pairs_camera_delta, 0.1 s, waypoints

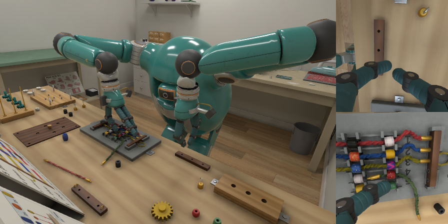R -183 61 760, 7 94 34, 79 15 -59, 86, tips 0 -10 144, 12 82 143, -12 103 128. L 52 87 634, 0 88 47, -61 37 -70, 48, tips 0 9 145, 12 -9 146, -12 -103 128. Base. Camera 434, 4 -91 -42

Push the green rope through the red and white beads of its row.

R: position x=-15 y=+1 z=+6 rotation rx=+0.0 ry=-0.5 rz=-0.2 grip=-1 thumb thumb_x=+0 thumb_y=+0 thumb_z=+0 index index_x=+0 index_y=+0 index_z=+0 middle middle_x=+0 middle_y=+0 middle_z=+0 | L: position x=-1 y=+0 z=+0 grip=+1 thumb thumb_x=+0 thumb_y=+0 thumb_z=+0 index index_x=+0 index_y=+0 index_z=+0 middle middle_x=+0 middle_y=+0 middle_z=+0 | base forward=+0 left=+0 turn_left=+0.0
